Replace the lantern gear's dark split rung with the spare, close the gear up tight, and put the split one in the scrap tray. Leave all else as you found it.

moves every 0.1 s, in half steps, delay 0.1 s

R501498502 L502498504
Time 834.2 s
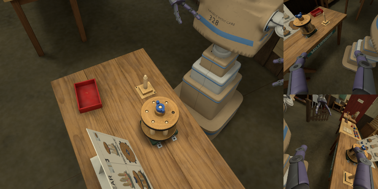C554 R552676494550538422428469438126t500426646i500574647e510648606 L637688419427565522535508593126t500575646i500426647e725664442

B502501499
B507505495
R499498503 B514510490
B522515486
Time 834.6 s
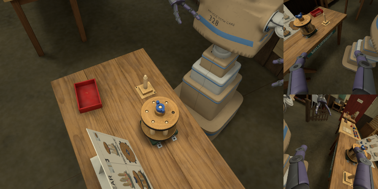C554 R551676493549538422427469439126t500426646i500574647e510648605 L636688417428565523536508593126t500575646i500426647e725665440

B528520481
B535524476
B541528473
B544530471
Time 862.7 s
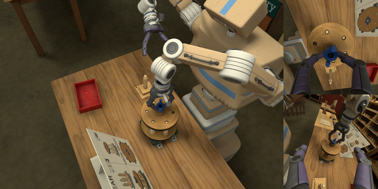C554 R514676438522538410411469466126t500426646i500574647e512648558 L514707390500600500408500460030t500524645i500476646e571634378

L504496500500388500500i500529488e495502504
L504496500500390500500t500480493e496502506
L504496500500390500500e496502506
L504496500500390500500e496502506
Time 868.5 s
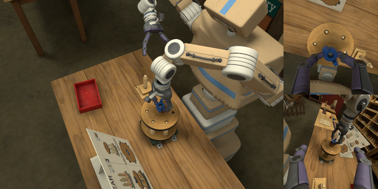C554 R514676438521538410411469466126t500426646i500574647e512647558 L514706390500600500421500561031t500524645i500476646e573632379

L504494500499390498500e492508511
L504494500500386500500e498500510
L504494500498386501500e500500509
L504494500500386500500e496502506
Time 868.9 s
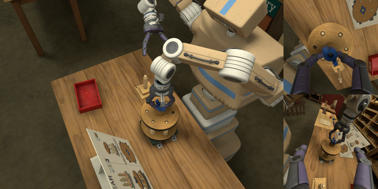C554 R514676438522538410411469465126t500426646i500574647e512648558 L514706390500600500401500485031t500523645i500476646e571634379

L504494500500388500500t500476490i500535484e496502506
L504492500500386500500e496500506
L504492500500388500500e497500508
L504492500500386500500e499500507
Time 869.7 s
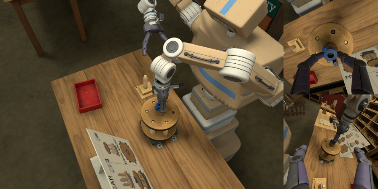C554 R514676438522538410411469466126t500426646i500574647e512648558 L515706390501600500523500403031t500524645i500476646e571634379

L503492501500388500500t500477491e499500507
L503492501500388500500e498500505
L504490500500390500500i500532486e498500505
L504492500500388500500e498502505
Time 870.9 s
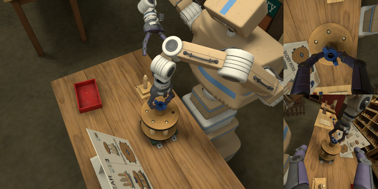C554 R514676438522538410411469466126t500426646i500574647e512647558 L514705390500600500593500538031t500524646i500476646e570634380

L504486500500512500500t500481493
L505476497500524500500
L508468494500536500500
L517474476500550500500
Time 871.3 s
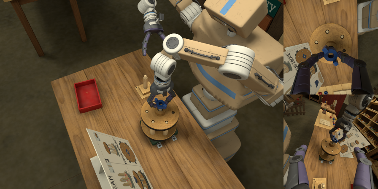C554 R514676438522538410411469466126t500426646i500574647e512647558 L515701389501600500597499526031t500524646i500476646e571633382

L528488456500560500500
L540502439500570500500
L543506433500574500500
L545508432502576499500e534494442
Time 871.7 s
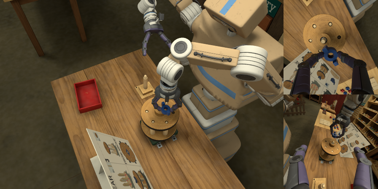C554 R514676438522538410411469465126t500426646i500574647e512647558 L520700380500600500598500480031t500524646i500476646e578628376

L543508433502576499500e531500443
L542512431500578500500e530504446
L540512435498574501500e528506451
L539520442500576500500e524510453
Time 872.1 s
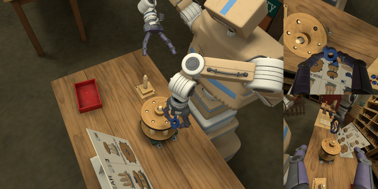C554 R514676438522538410411469466126t500426646i500574647e512648558 L529702365500600500572500431031t500524646i500476646e586627364

L534528451499576498500e516516455
L527540458499576498500e510520460
L522548467500576500500e505526460
L516558479500576500500e501532460
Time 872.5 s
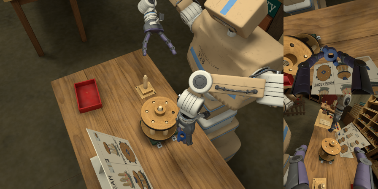C554 R514676438522538410411469466126t500426646i500574647e512647558 L535710355501600501525500403031t500524646i500476646e591630353

L513566485498576501500e492538460
L510572489498574501500e486544462
L509576491500576500500e485550463
L508580494500578500500e483556464
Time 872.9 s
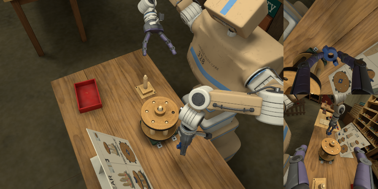C554 R514676438521538410411469466126t500426646i500574647e512647558 L537725352501600500470500405031t500524646i500476646e591638345

L508578494501576502500e484552470
L506570495501568502500e485550474
L506562495501562502500e486544480
L506552495498552501500e488540484
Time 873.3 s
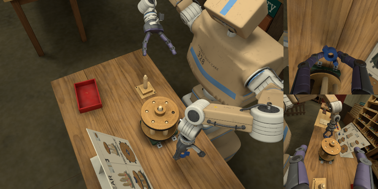C554 R514676438521538410411469466126t500426646i500574647e512648558 L538741351501600501426501433031t500524646i500476646e588649338

L505542497498538501500e490538485
L504536498501522502500
L504534498501512502500
L503528501
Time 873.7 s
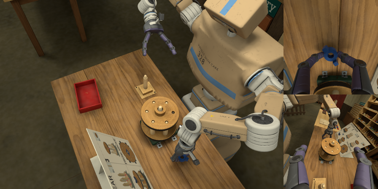C554 R514676438521538410411469466126t500426646i500574647e512648558 L539751350501600501412501453031t500524646i500476646e586656335

L503522501t500485495i500521492
L503512501t500495499i500507498
Lt500501500i500499500
Lt500503500i500498500
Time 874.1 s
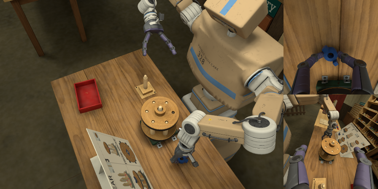C554 R514676438521538410411469466126t500426646i500574647e512648558 L539755350500600500411500454033t500525646i500475646e585659334

Lt500505500i500496500
Lt500511500i500490500
Lt500511500i500488500
Lt500510500i500489500
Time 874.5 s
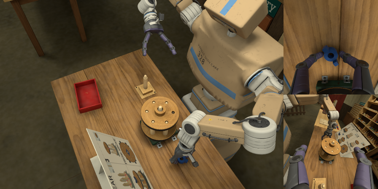C554 R514676438522538410411469466126t500426646i500574647e512648558 L539755350500600500411500454047t500533646i500470646e585659334

Lt500502500i500492500
Lt500498500
hold
Li500499501
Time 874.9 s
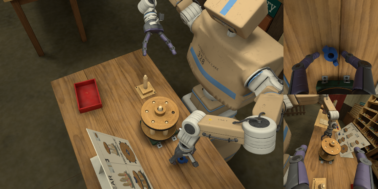C554 R514676438522538410411469465126t500426646i500574647e512648558 L539755350500600500411500454059t500537646i500461646e585659334

Lt500498500i500501501
Lt500489498i500516498
Lt500481495i500529493
Lt500481495i500531491
Lt500510502i500491502
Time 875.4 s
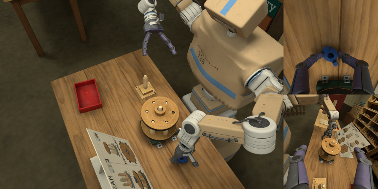C554 R514676438521538410411469466126t500426646i500574647e512648558 L539755350500600500411500454032t500525644i500476644e585659334

Lt500513503i500486503
Lt500514502i500484503
Lt500505501i500493501
Lt500499500i500496501
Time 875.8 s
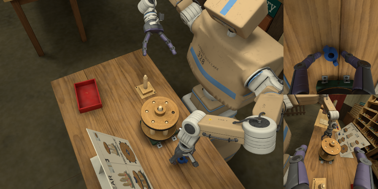C554 R514676438521538410411469466126t500426646i500574647e512648558 L539755350500600500411500454057t500538646i500465647e585659334

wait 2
Li500498500
hold
Rt500505500i500494500 L502498499
Rt500512500i500488500 L502486499i500499500
Rt500512500i500489500 L503468501498502501500t500503500i500495500
Rt500510499i500490499 L501440502499508503500i500497500
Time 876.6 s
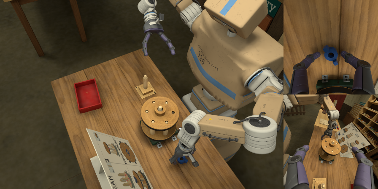C554 R514676438522538410411469465114t500434646i500565647e512648558 L539753350500600500411500454056t500536646i500463647e585659334

Rt500507500i500489500 L500414504498518505500t500503500i500498500
Rt500505500i500489500 L501402506494536510500
Rt500505500i500488500 L500398509490556516500e542438513
Rt500506500i500489500 L499398512487568519500e553440513
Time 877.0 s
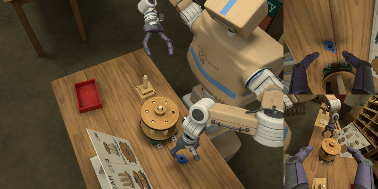C554 R514676438522538410411469465092t500444646i500552647e512648558 L538735351494600497404493473062t500539646i500461647e590650335

Rt500507500i500489500 L500394513486574522500
Rt500508500i500488500 L496396520485576520500
Rt500508500i500488500 L492402526484576521500
Rt500508500i500488500 L484418536479576521500
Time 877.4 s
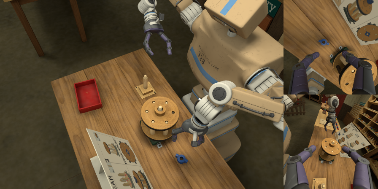C554 R514676438522538410411469465070t500452646i500538647e512648558 L537714354476597495406478527062t500539646i500461647e603639337

Rt500508500i500488500 L479432548476574520500
R498502501504504498500t500509500i500489500 L470450563472574520500e503472525
R496510500507510497500t500512500i500494500e494502496 L465464575470572521500e492474530
R493520499512520492500t500512500i500496500e492504493 L458478584466570523500
